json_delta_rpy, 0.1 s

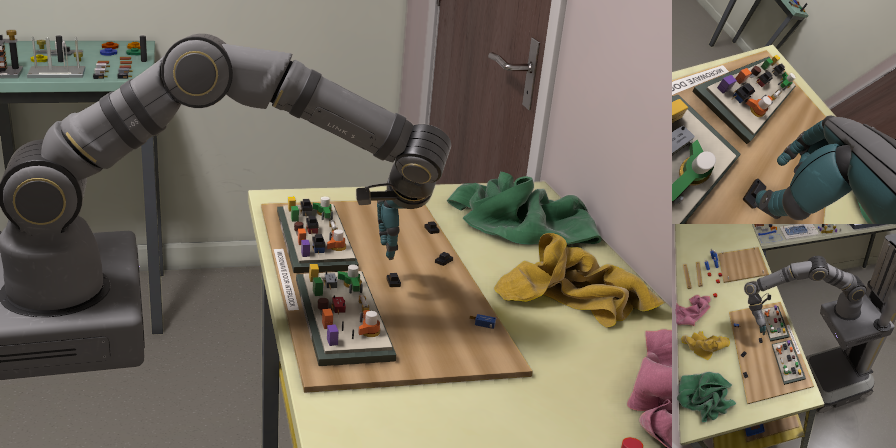R 549 5 81, -1 0 -100, 8 100 0, 20, tips 13 16 105, 13 61 105, 5 37 61. Base. Camera 169 -1134 676, 23 88 -43, 97 -23 4

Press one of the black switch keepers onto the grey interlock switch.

{"arm": {"position": {"x": 2.9, "y": 0.5, "z": -9.0}, "rotation": {"roll": 0.1, "pitch": -0.2, "yaw": -0.9}}}
